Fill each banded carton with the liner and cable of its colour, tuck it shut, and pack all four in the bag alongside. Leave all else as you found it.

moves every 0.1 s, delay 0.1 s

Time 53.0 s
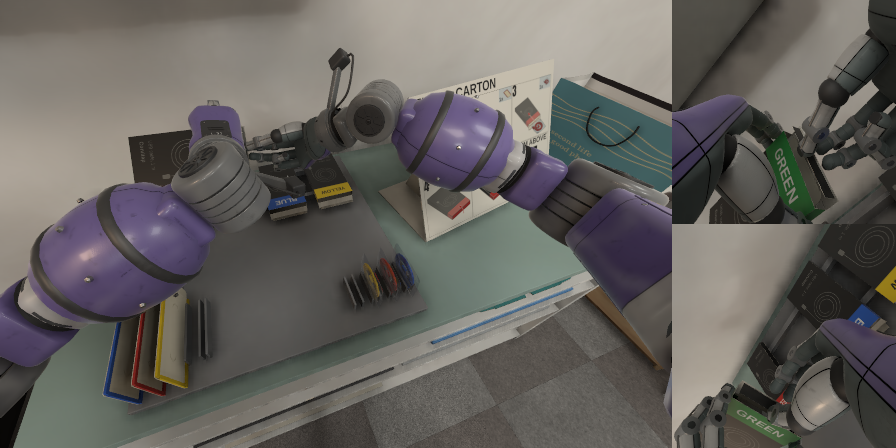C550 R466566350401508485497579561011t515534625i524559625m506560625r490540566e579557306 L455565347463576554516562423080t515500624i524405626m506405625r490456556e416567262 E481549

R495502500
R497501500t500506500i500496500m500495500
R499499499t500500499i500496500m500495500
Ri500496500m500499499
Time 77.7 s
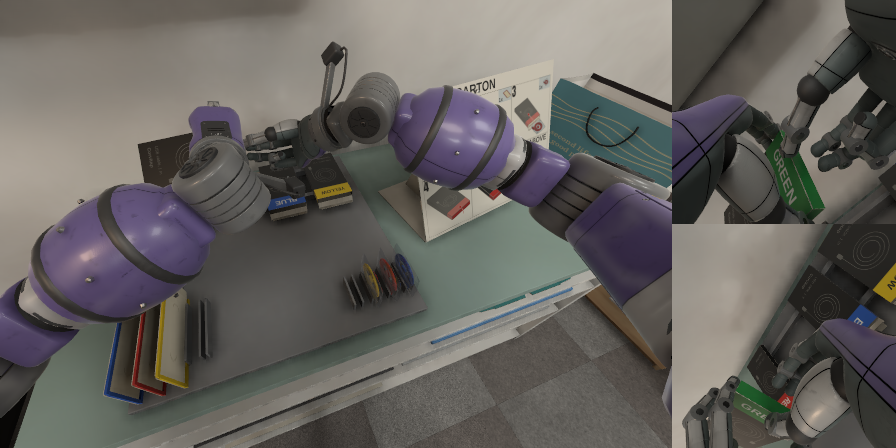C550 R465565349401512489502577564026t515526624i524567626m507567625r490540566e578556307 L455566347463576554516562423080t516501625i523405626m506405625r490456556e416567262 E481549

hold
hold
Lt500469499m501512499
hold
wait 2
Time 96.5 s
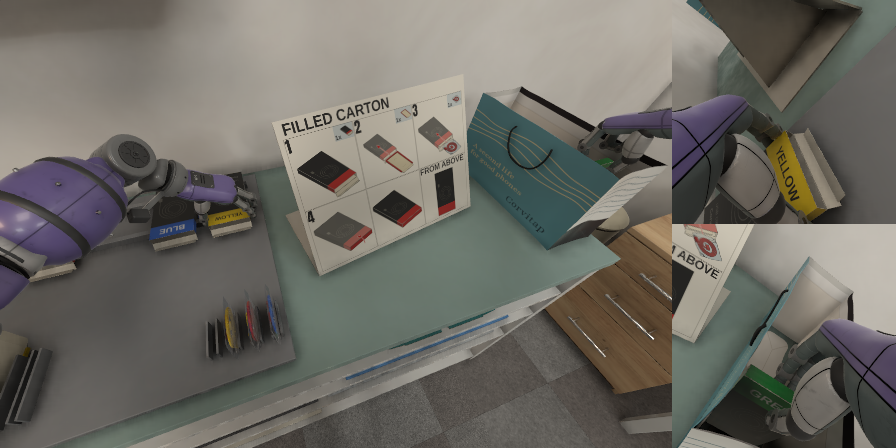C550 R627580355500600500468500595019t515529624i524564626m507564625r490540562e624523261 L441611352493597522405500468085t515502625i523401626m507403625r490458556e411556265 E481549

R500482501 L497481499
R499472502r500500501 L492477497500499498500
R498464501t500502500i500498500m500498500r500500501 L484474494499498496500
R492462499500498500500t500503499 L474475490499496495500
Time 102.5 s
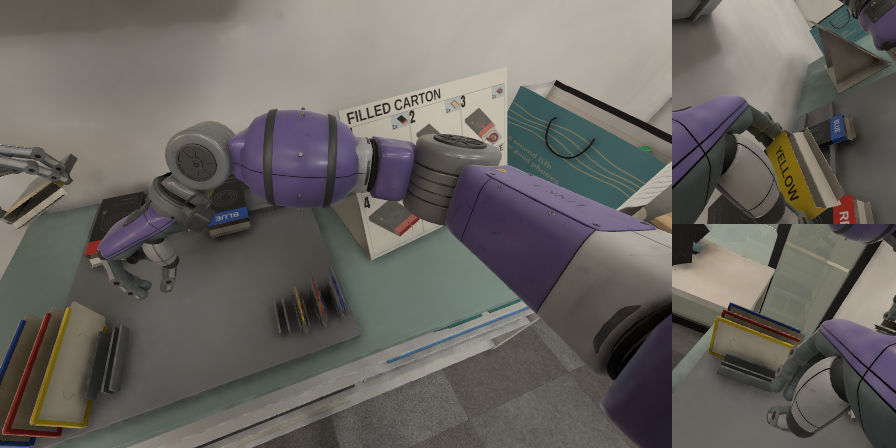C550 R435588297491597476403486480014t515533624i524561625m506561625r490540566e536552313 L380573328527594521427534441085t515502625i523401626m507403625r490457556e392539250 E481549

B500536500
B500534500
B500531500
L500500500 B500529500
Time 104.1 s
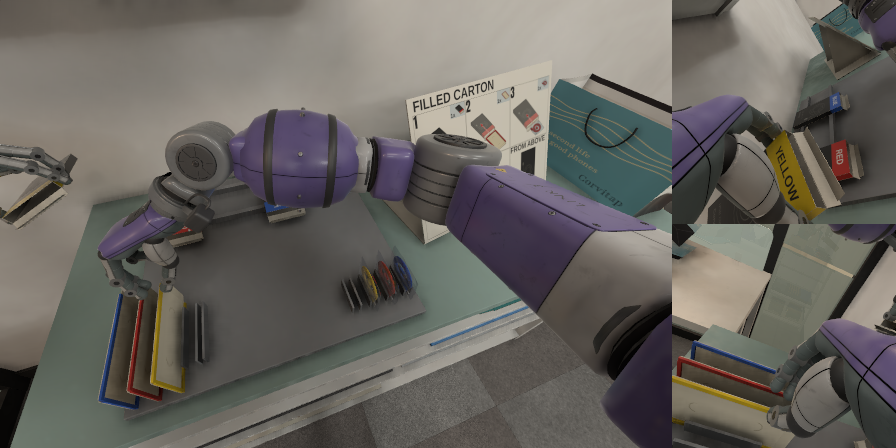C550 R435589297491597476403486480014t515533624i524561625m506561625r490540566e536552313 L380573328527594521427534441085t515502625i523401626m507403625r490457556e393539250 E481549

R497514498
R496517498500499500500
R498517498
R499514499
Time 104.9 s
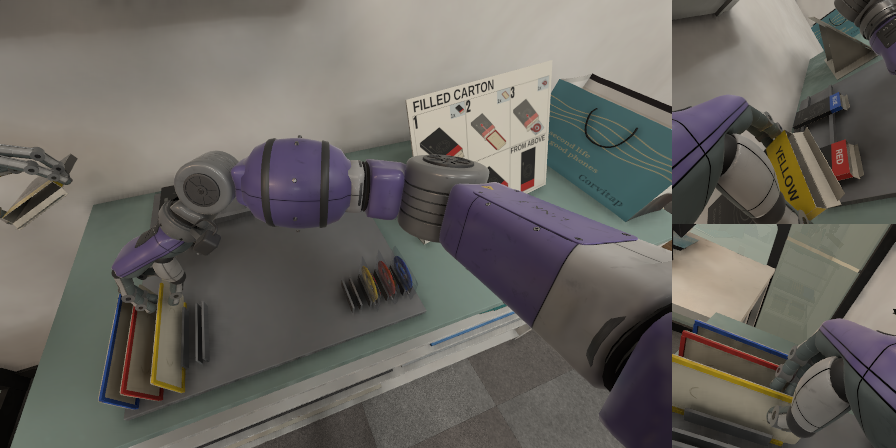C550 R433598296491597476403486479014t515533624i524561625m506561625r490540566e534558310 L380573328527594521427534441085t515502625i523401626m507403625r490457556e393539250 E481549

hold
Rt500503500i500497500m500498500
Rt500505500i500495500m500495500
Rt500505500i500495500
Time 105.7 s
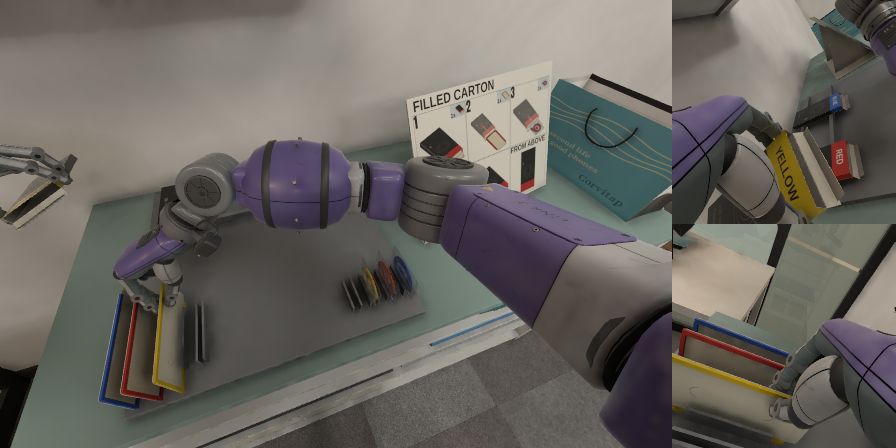C550 R433599296491597476403486480000t515539625i524553626m506554626r490540566e534558310 L380573328527594521427534441085t515502625i523401626m507403625r490457556e393539250 E481549

Rt501511495i498495497m499496497r500500498
Rt502519492i498492496m499492495r500500497
Rt503520491i498491496m499491495r500500497
Ri498491496r500500497
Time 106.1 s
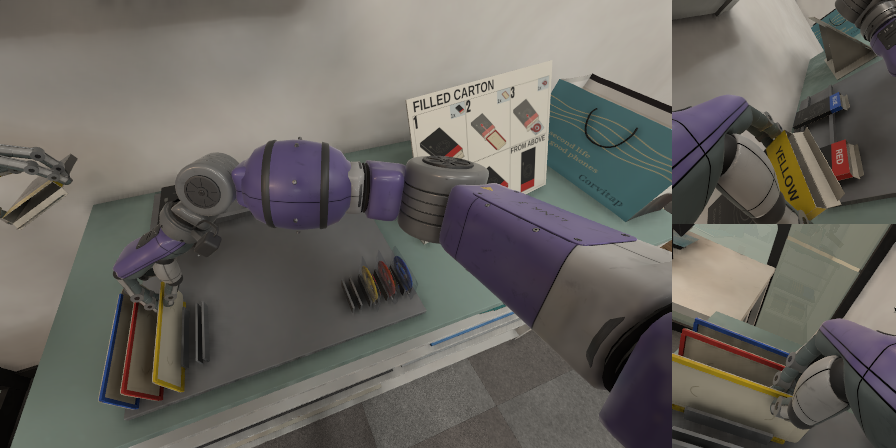C550 R433599296491597476403486480000t515542624i524552625m506553625r490540563e534558310 L380573328527594521427534441085t515502625i523401626m507403625r490457556e393539250 E481549

Rm499491495r500500497
R500499500t502518492r500500497
R500497500r500501497
R500491500 L503501500499498500500
R500484500r500501498 L507502501497496500500
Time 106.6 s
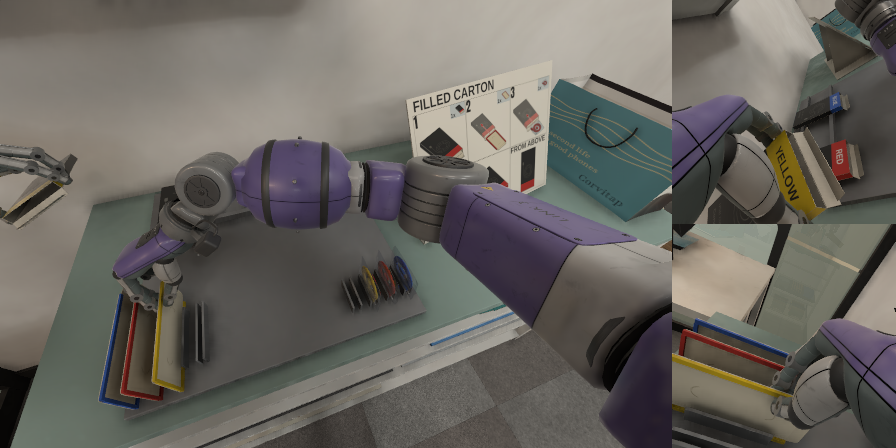C550 R433598296491597476403486479000t515542623i524552625m505553624r490540559e534557310 L380573328527594521427534441085t515502625i523401626m507403625r490457556e393539250 E481549

R500474500 L512504501495493501500
R501466500i497491496r500501498e500480507 L518507501493490501500
R504462501499502499500 L524509501492488501500
R508463503499504498500 L527510502490486501500
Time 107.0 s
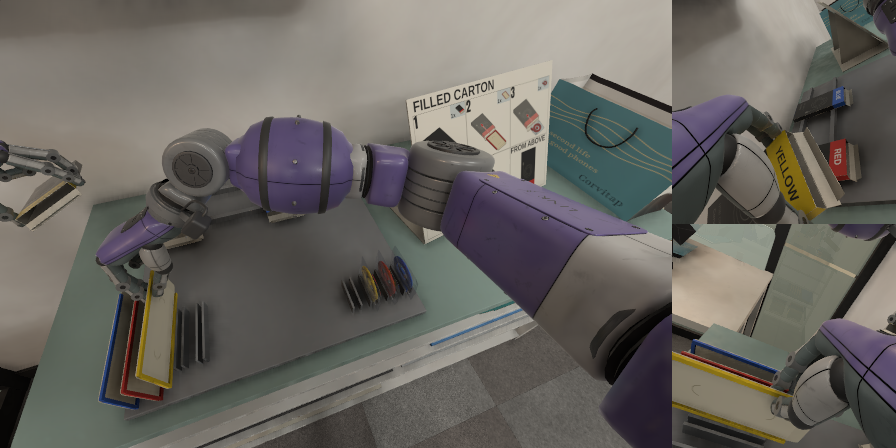C550 R434588296491597476403486480000t515542623i524552625m505553624r490542557e534552312 L385575329524596517432529432085t515502625i523401626m507403625r490457556e389543243 E481549

R515470505498507497500 L529510503490485501500
R522478507497510496500 L529509503490484501500
R529488509496513494500 L529510502490484501500
R532495510496515493500 L528510502489485501500
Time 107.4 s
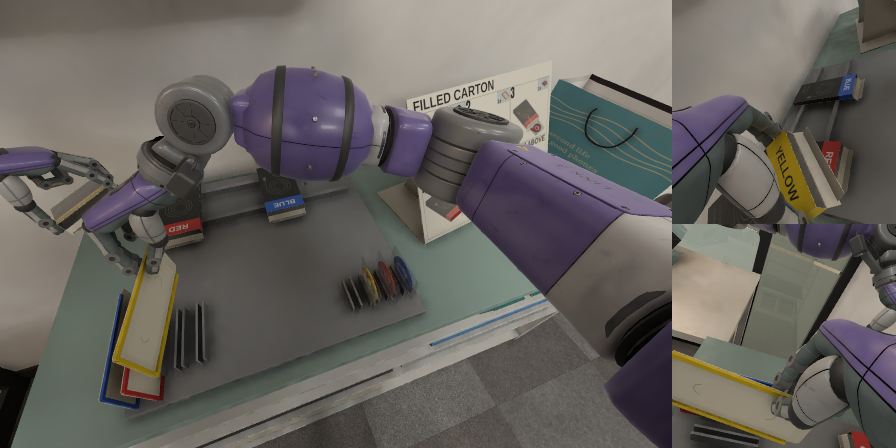C550 R441575298493596474401490492000t515542623i523552625m505553624r490542556e543544316 L398580329518598506451514414085t515502625i523401626m507403625r490457556e386545235 E481549

R534497511495517493500e534490503 L528510503489485501500
R535498511495517493500e535488502 L528510504489484501500
R535498511496516493500e533491499 L527510503490484501500e502495509
R535498511496516493500e532493497 L527509502491485502500
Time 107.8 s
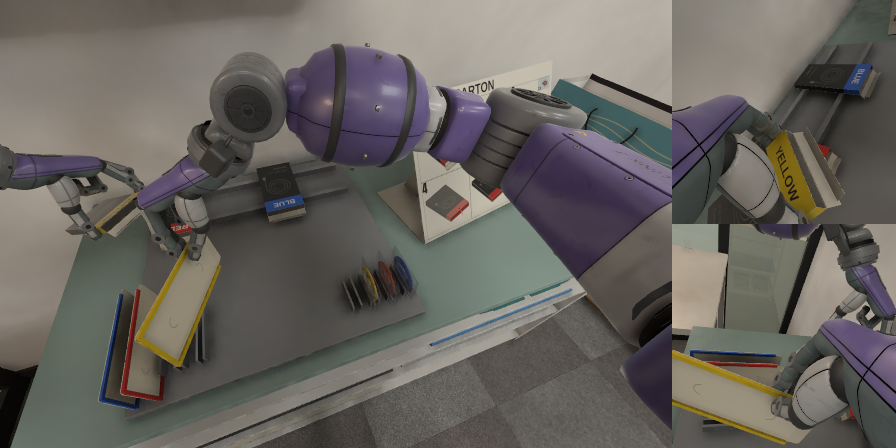C550 R454574302495595470401499514000t515542623i523552625m505553624r490542556e554540317 L408584330517598495469500405085t515502625i523401626m507403625r490457556e387545237 E481549

R535498511495517493500e532493496 L528507502494487502500
R536499511495517493500e531492495 L528507501497489502500
R535498510496516493500 L527504500503492503500
R534498511496516493500 L527501499509495504500
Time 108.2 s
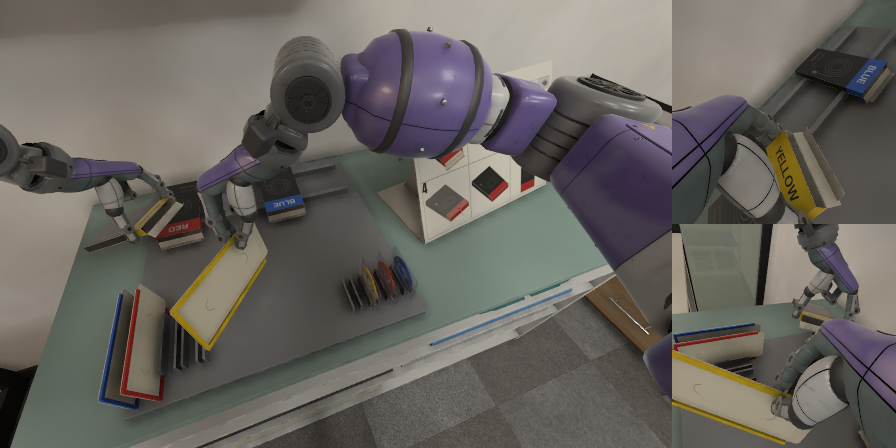C550 R469573306496593464408511538000t515542623i523552625m505553624r490542556e568537315 L420588330516598489488491401085t515502625i523401626m507403625r490457556e388544240 E481549

R534498511495516493500 L527499498513498504500
R535498511495516493500 L527498498516500504500
R535499511496516493500 L527498498518501505500
R534499511496516492500 L528497497519501506500
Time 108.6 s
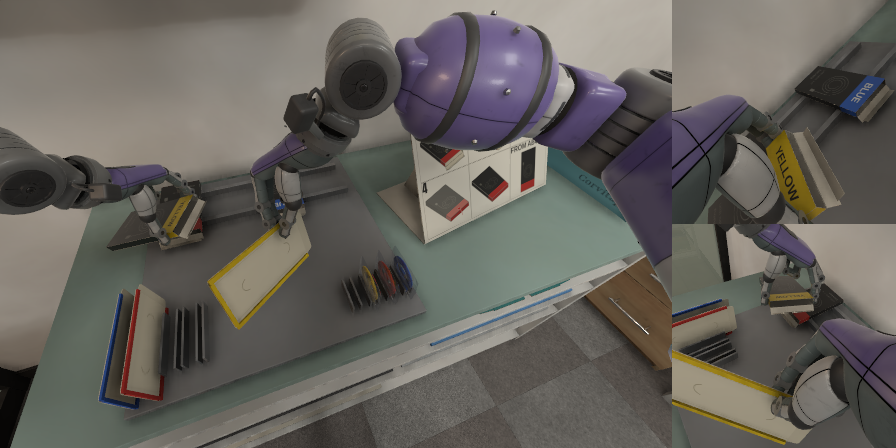C550 R484572311496591459421522558000t515542623i523552625m505553624r490542556e580535311 L431588331510599507493508401085t515502625i523401626m507402625r490457556e388547238 E481549

R530499510496517492500 L528497498519501506500
R525500510496517493500e516491492 L527498498518501505500
R519501510495516493500 L527498498518501505500
R515502510495516493500 L527498498518501506500
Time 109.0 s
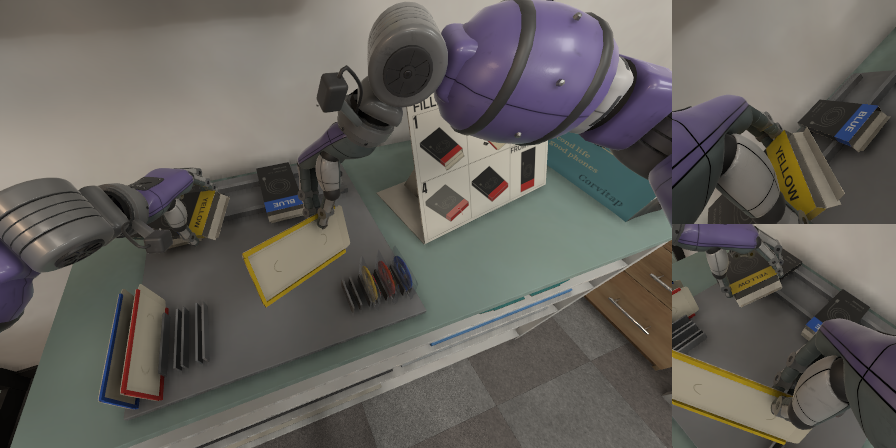C550 R497572315494589455441533573000t515542623i523552625m505553624r490542556e589532307 L443586331502594533490533406085t515502625i523401626m507402625r490457556e389554235 E481549

R511503509496516493500 L527499499518501506500
R509504509496517493500 L527499499518501505500e514526501
R507504509496517493500 L524499498516501505500e514523501
R507504509496516493500 L520499498514501504500e513521500
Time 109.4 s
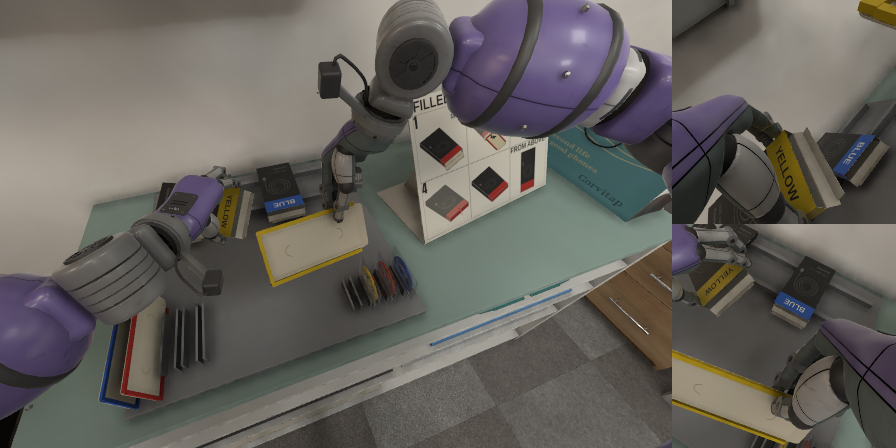C550 R502573319491586450464544582000t515542623i523552625m505553624r490542556e589531307 L454585331496582557485556418085t515502625i523401626m507402625r490457556e394565235 E481549

R507503508496516493500 L513499499510500503500e510516499
R508503508495516493500 L509500500507500502500e507510500
R508503509496516493500 Le504505500
R508504509496516493500t501518493i498490496r500501500 L501501500
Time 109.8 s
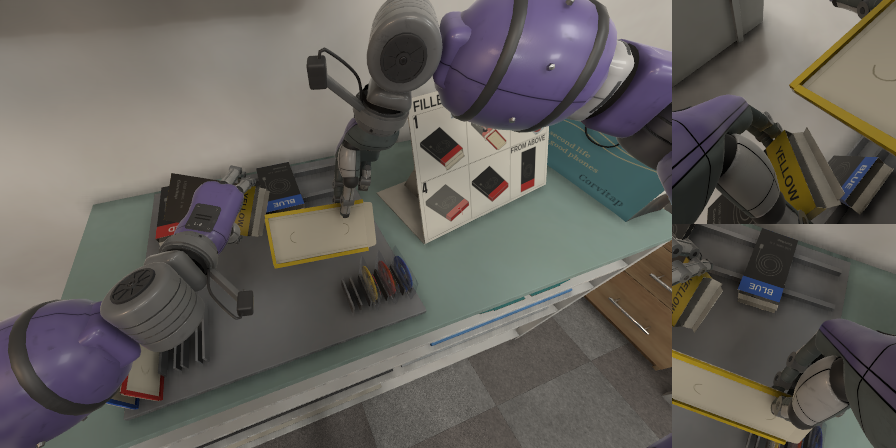C550 R505574322487584447489552585000t515542623i523552625m505553624r490542556e588530308 L461584331492572569482567428085t515502625i523401626m507402625r490457556e398571235 E481549

R507504509496517493500
R506503508496516493500
R502503508496514494500 L500500500
R497503507497511495500
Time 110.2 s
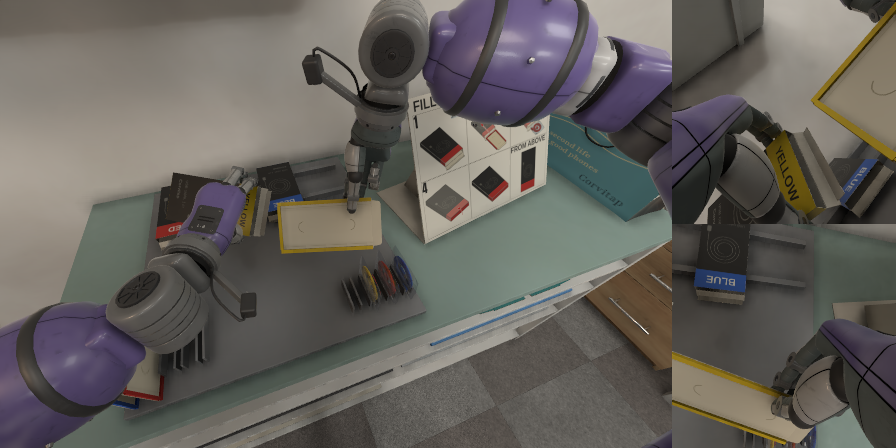C550 R508575326483582446515557581000t514542624i523552625m505553624r490543556e585529309 L461584330492571570482568429085t515502625i523401626m507402625r490457556e399572235 E481549

R492503506498507496500
R489502505499505498500
R489501504
R492501502
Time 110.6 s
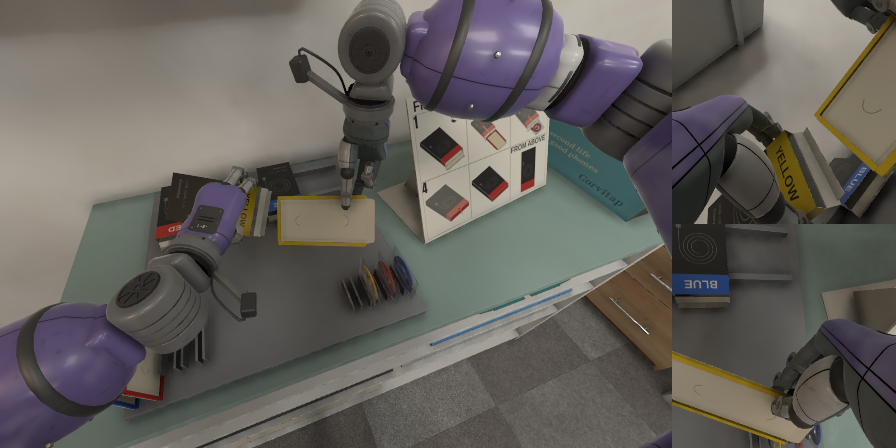C550 R506576328480581445528559576000t514542624i523552625m505553624r490543556e580529312 L461584330492571570482568429085t515502625i523401626m507402625r490457556e399572235 E481549

hold
hold
R500500500
hold
R499500500
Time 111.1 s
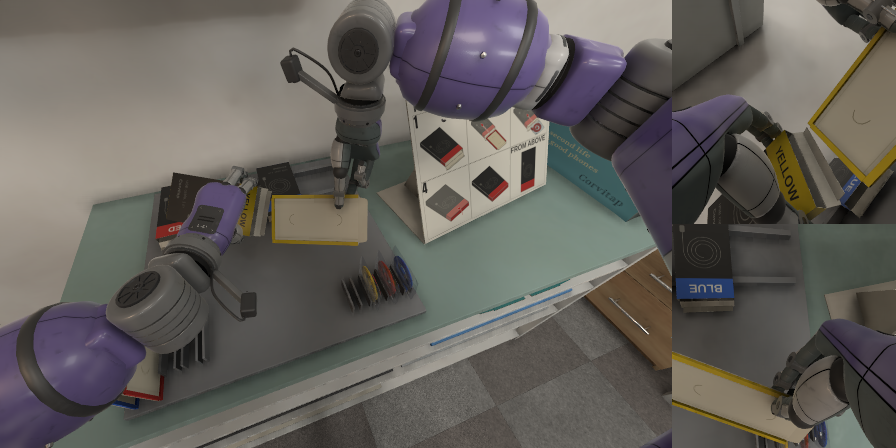C550 R503577329480581445528558576000t514542624i523552625m505553624r490543556e578529312 L461584331492571570482568429085t515502625i523401626m507402625r490457556e399572235 E481549

R497501502498500502500
R494501503497500504500
R490501504497499504500e494499502
R488501504497499503500
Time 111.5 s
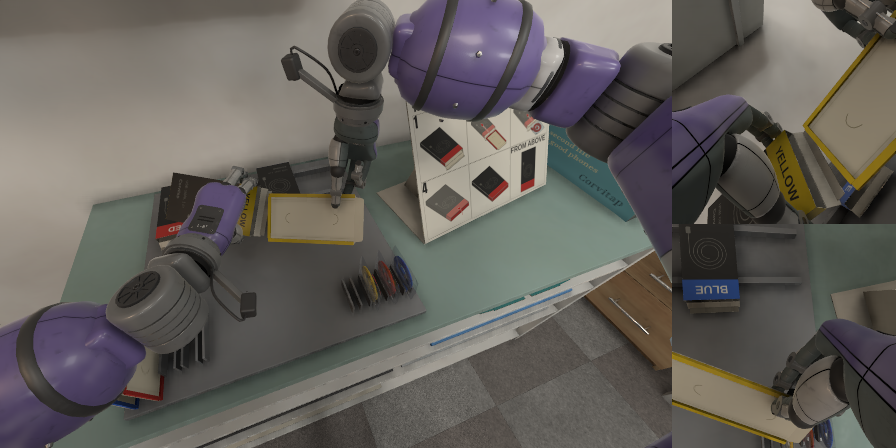C550 R501577330477578442526562574000t514542624i523552625m505553624r490543556e576530313 L461584331492571570482568429085t515502625i523401626m507402625r490457556e399572235 E481549

R488501504
R491501503
R494498503
R497497504501501501500
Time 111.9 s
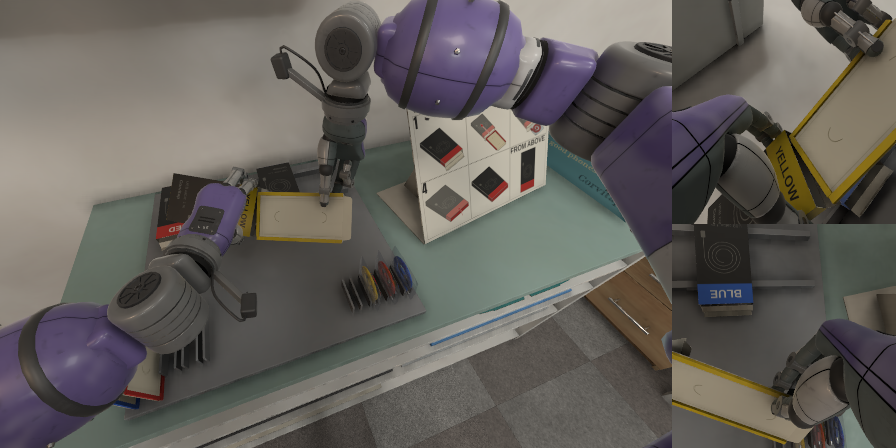C550 R497577331476577441524564573000t514542624i523552625m505553624r490543556e573530314 L461585331492571570482568429085t515502625i523401626m507402625r490457556e399572235 E481549

R499498502501502502500
R501500500501503502500
R501502497500504503500
R501504495500504504500
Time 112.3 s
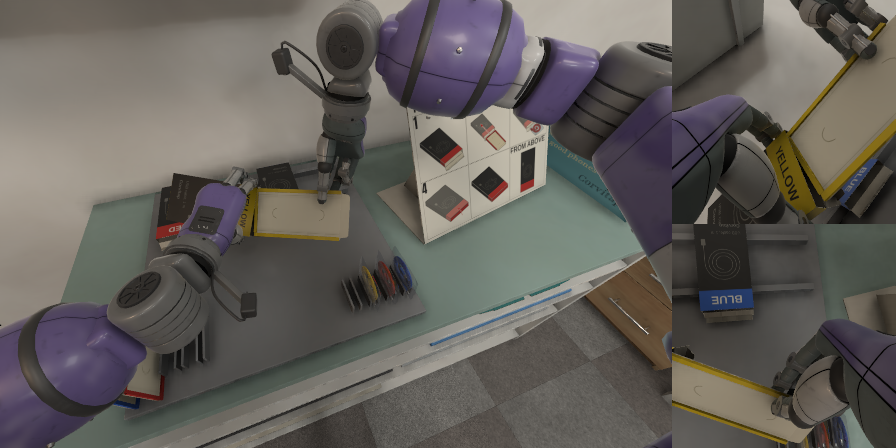C550 R497577332473577443525563573000t514542624i523552625m505553624r490543556e574530314 L461585331492571570482568429085t515502625i523401626m507402625r490457556e399572235 E481549

R500505494501504504500
R500505495501504504500
R498504496501504503500
R497503497501503503500
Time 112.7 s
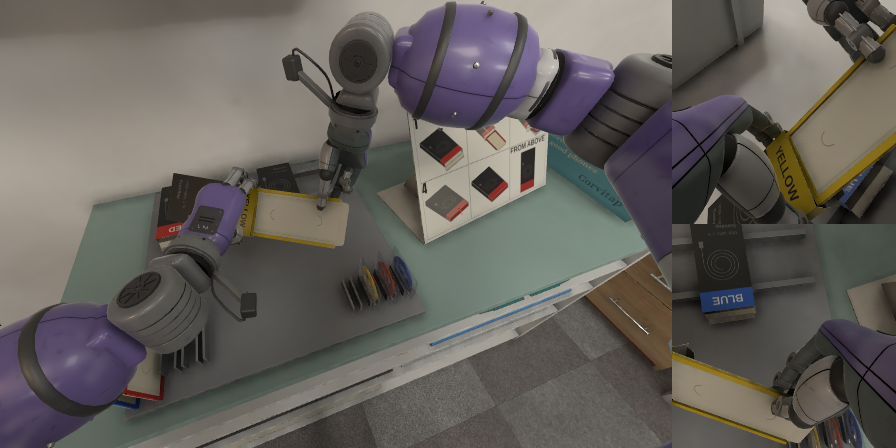C550 R496579330465576445526564572000t514542624i523552625m505553624r490543556e578532312 L461584331492571570482568429085t515502625i523401626m507402625r490457556e399572235 E481549

R494502499500502502500
R491501501
R485501503
R480501505
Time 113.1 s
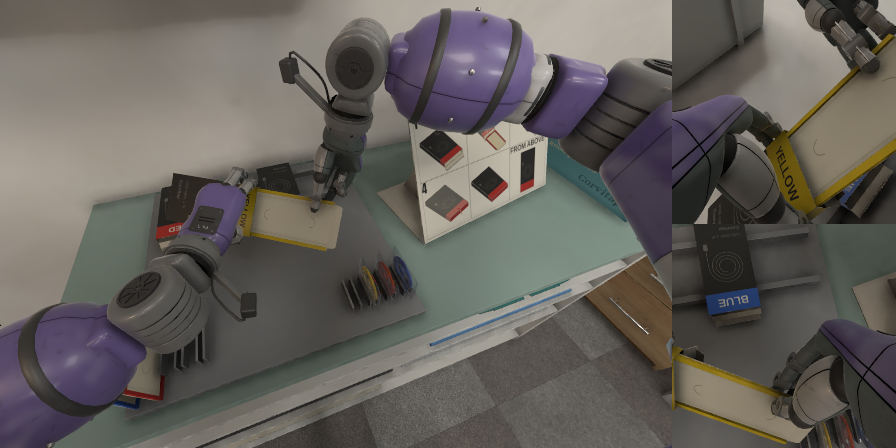C550 R493580330462575446526565572000t514542624i523552625m505553624r490543556e577533313 L461585331492571570482568429085t515502625i523401626m507402625r490457556e399572235 E481549

R478501506
R477500507500500499500
R476500507
R477500506
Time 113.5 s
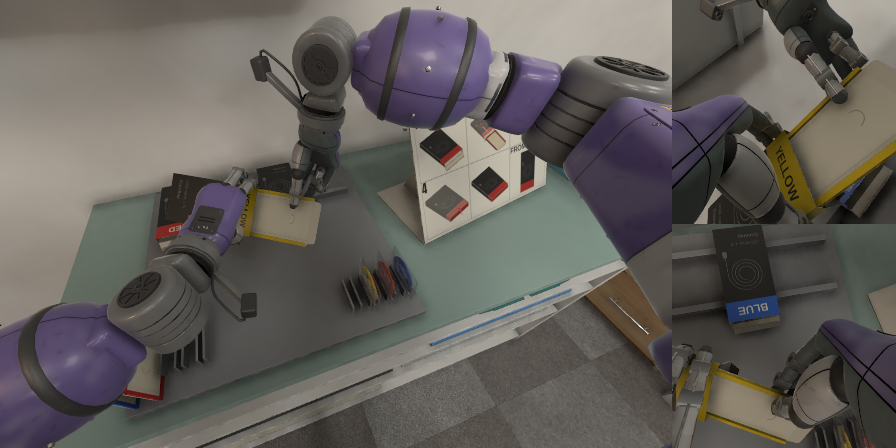C550 R483580332463575446527565571000t514542624i523552625m505553624r490543556e568533315 L461585331492571570482568429085t515502625i523401626m507402625r490457556e399572235 E481549

R482501504
R487501503501499500500
R493500502
R498500501500500500500
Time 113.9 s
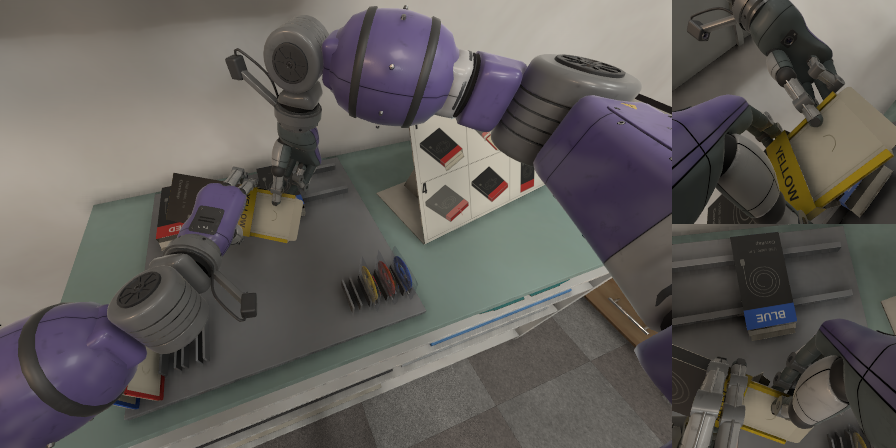C550 R476580334464576446526564572000t514542624i523552625m505553624r490543556e559534317 L461585331492571570482568429085t515502625i523401626m507403625r490457556e399572235 E481549

R500500500
Ri498489495m500492496
hold
hold
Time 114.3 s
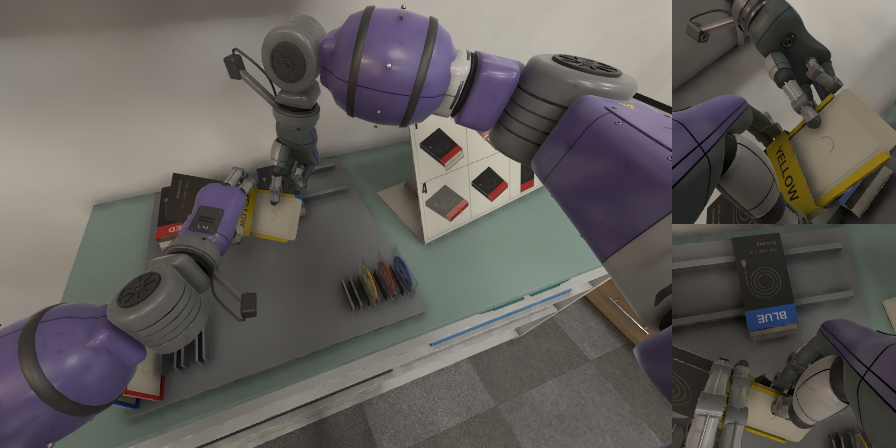C550 R476580334463576446526564572000t514542624i524551625m505553624r490543556e559533317 L461585331492571570482568429085t515502625i523401626m507402625r490457556e399572235 E481549

hold
hold
Rt501513495i497493498m500494498
Rt500504498i499498499m500498499
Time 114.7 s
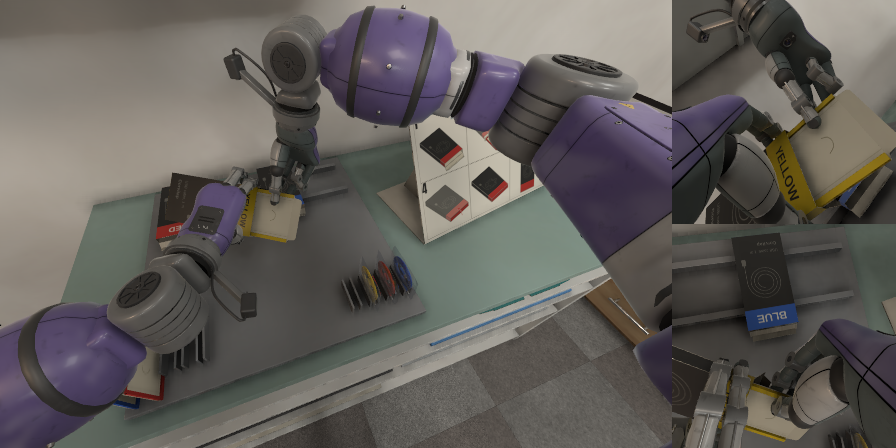C550 R476580334463576446526564572000t514541624i525551625m505553624r490543556e559534317 L461585331492571570482568429085t515502625i523401626m507402625r490457556e399572235 E481549

Rt500499500i500501500m500501500
Rt500499500
Rt500499500i501502500m500502500
Rt500498500i500502500m500503500
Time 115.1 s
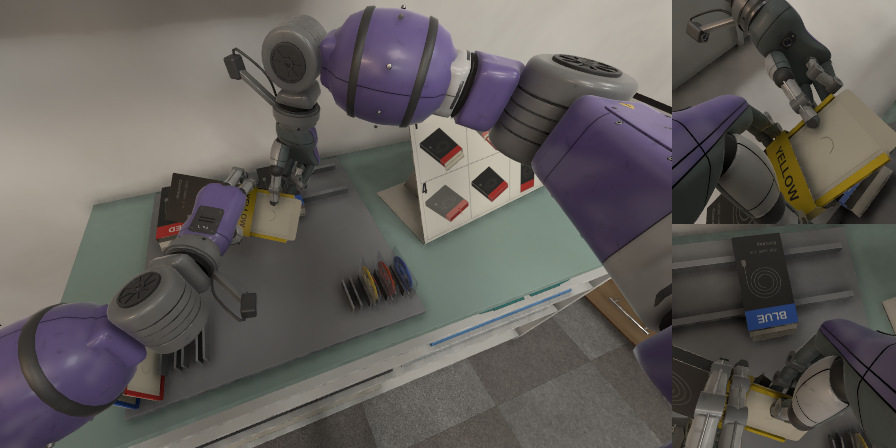C550 R476580334463576446526564572000t514539624i524553625m506555625r490543556e559533317 L461585331492571570482568429085t515502625i523401626m507402625r490457556e399572235 E481549

Rt500494500i501509500m500506500r500499502
Rt501493500i501510500m500506500r500499505
Ri500510499r500497506
Ri498506500r500498506
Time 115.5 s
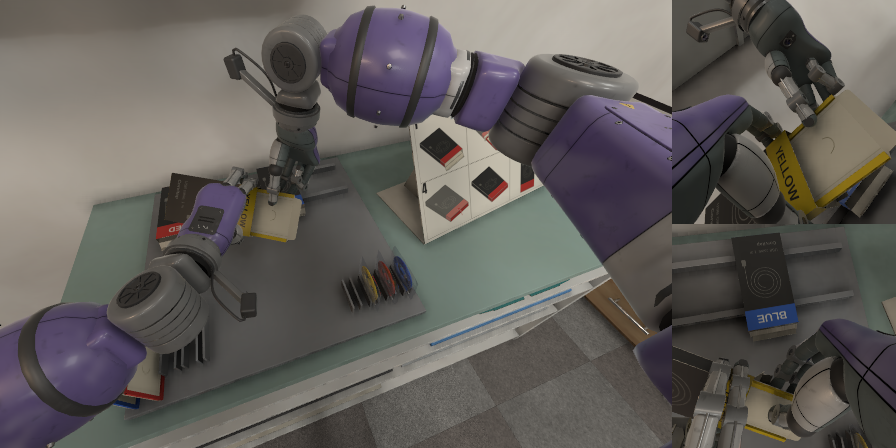C550 R476580334463576446526564572013t515533624i525561625m506561625r490542560e559533317 L461585331492571570482568429085t515502625i523401626m507402625r490457556e399572235 E481549

R501500500i499500500m501501500r500499505
R508500498i499498501e509497499
R516500496e517497498
R526500494e525497496
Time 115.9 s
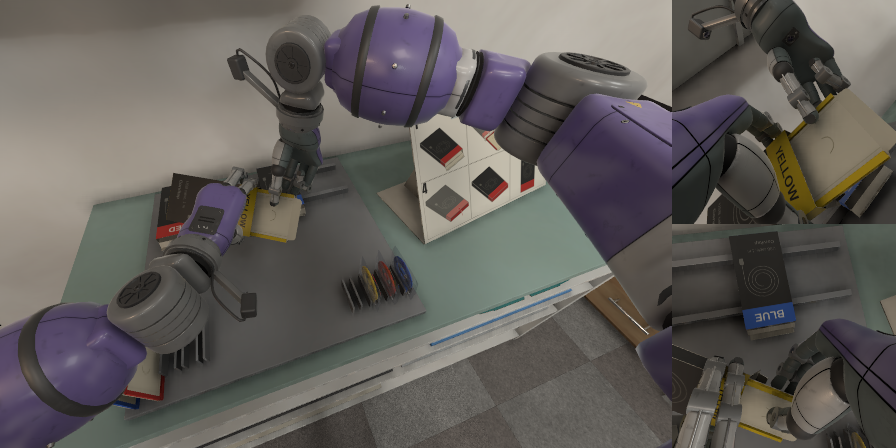C550 R478580334463576446526564572016t515532624i524563625m506562625r490540565e560533317 L461584331492571570482568429085t515502625i523401626m507402625r490457556e399572235 E481549

R531500493i500499500e531500493
R530502495498499501500
R525505498496497502500
R514509503493496504500
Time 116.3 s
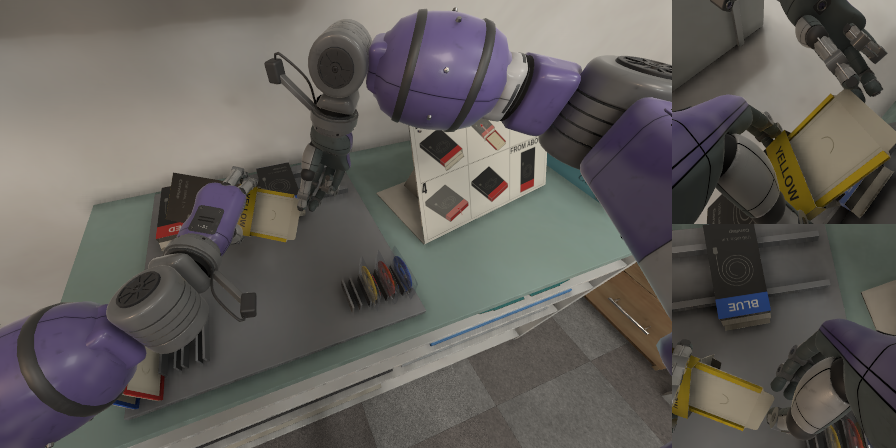C550 R490581331463574444525566571016t515532624i524562625m507562625r490540566e572533314 L461584331492571570482568429085t515502625i523401626m507402625r490457556e399572235 E481549

R503511508492495506500
R494509509493496505500
R487505507496497503500
R481501505
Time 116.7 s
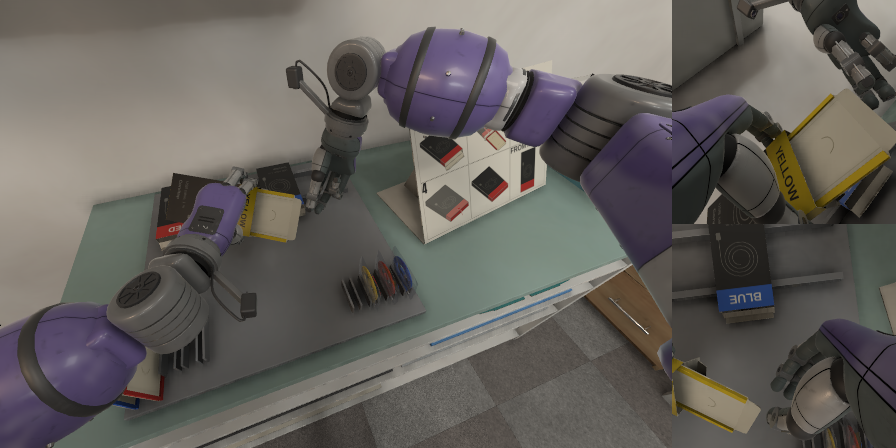C550 R491584334462566435516574566016t515532624i524562625m507562625r490540566e574537313 L461584331492571570482568429085t515502625i523401626m507402625r490457556e399572235 E481549

R477499505500500500500
R474498505
R475499504
R479499504
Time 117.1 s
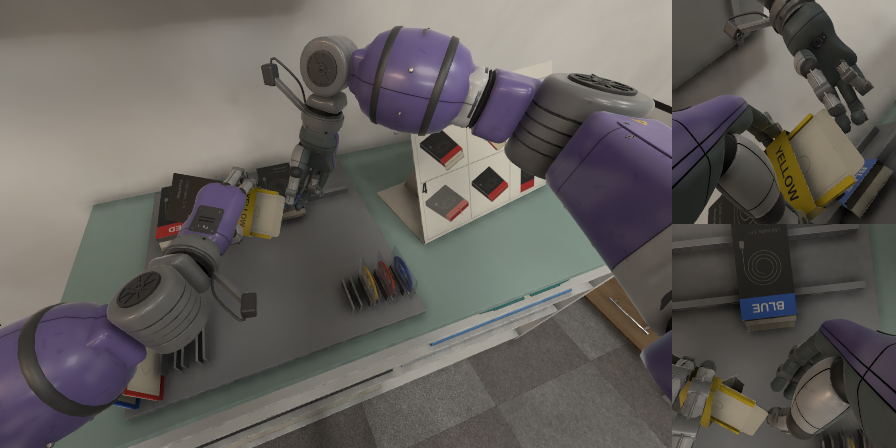C550 R481584336462565434515574565016t515532624i524562625m507562625r490540566e565537316 L461584331492571570482568429085t515502625i523401626m507402625r490457556e399572235 E481549

R483499504
R489500503
R493500501
hold
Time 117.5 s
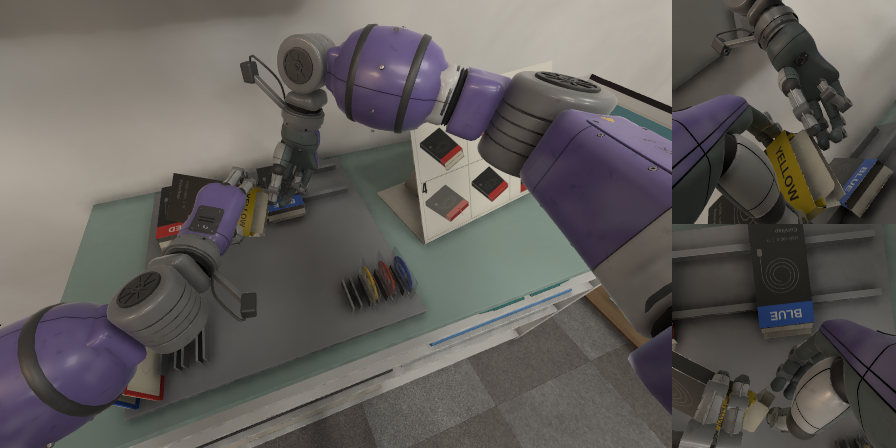C550 R475583337462565434515574565016t515532624i524562625m507562625r490540566e557537317 L461584331492571570482568429085t515502625i523401626m507402625r490457556e399572235 E481549

hold
R501500500t500499500i500501500m500501500
R506500499
R513500497e514497499
R520500495500498501500
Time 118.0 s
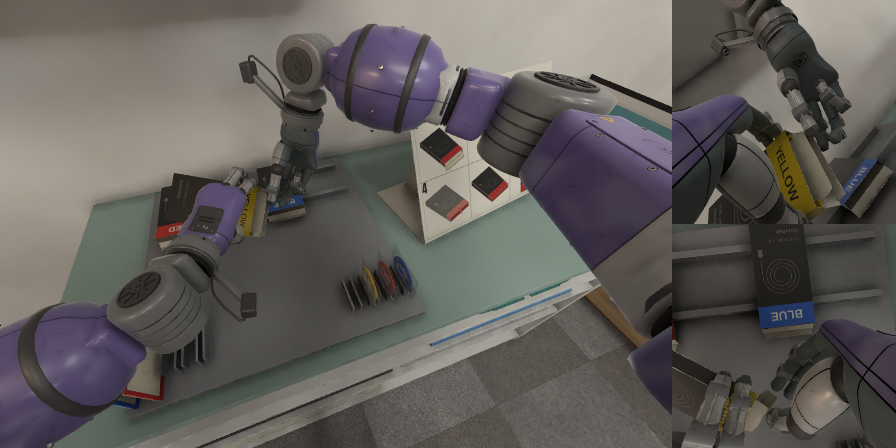C550 R475583337462566435515574565017t515531624i524563625m507563625r490540566e557537317 L461584331492571570482568429085t515502625i523401626m507402625r490457556e399572235 E481549

R525500493501496502500
R525500492502493503500
R522500493503489504500
R516501493504486505500
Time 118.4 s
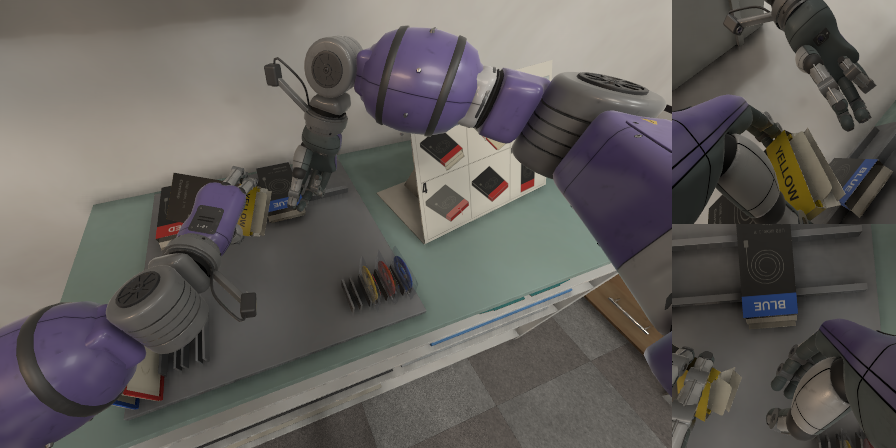C550 R485583334464566434510573568018t515531624i524563625m507563625r490540566e568537315 L461584331492571570482568429085t515502625i523401626m507402625r490457556e399572235 E481549

R511501494505484506500
R508500495505483507500
R507500494505482507500
R507500494505483507500
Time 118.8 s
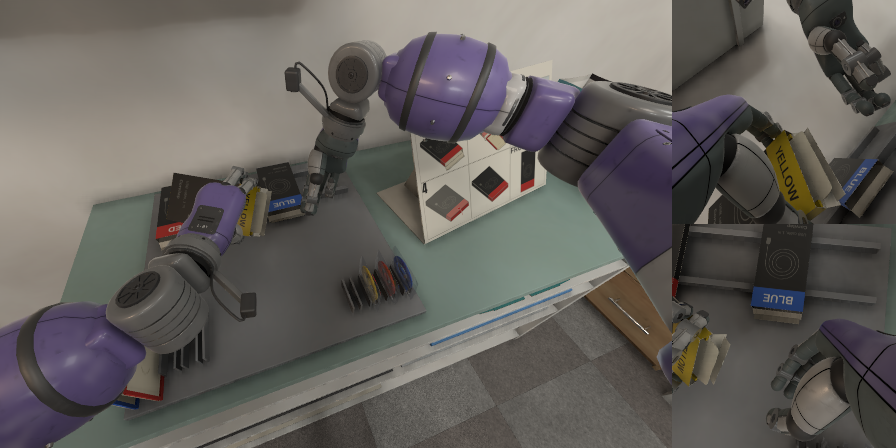C550 R491583332473568432488568572018t515531624i524563625m507563625r490540566e575539313 L461584331492571570482568429085t515502625i523401626m507402625r490457556e399572235 E481549

R507500494506483507500
R508500494506484507500
R508500494505483507500e511500495
R508500494505483507500
